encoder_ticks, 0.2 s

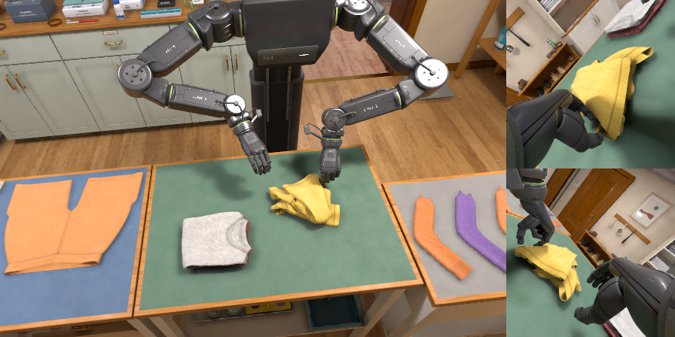R joints 73 59 -116 138 -10 -58 93, 408 -118 902, 31 14 -94, 86 39 34, 44, tips 13 11 104, 18 67 105, 3 68 105, -10 68 102, -24 70 91. L joints 65 41 -104 121 18 -69 87, 428 79 831, 0 0 -100, -98 21 0, 13, tips 13 -21 104, 13 -57 105, 6 -37 62, -8 -33 56, -17 -33 50. Torso joints 751. Base. Camera 1080 -178 1695, -64 3 -77, 9 99 -4
2878,2719,726,3618,1931,1387,3100,44,13,11,104,18,67,105,3,68,105,-10,68,102,-24,70,91,2784,2510,867,3421,2257,1260,3037,13,13,-21,104,13,-57,105,6,-37,62,-8,-33,56,-17,-33,50,751,0,0,2048

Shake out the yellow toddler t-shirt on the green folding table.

2878,2719,726,3617,1931,1388,3101,44,13,11,104,18,67,105,3,68,105,-10,68,102,-24,70,91,2777,2507,865,3413,2249,1265,3038,17,12,-19,104,12,-60,105,5,-37,63,-8,-34,56,-18,-33,50,751,0,0,2048
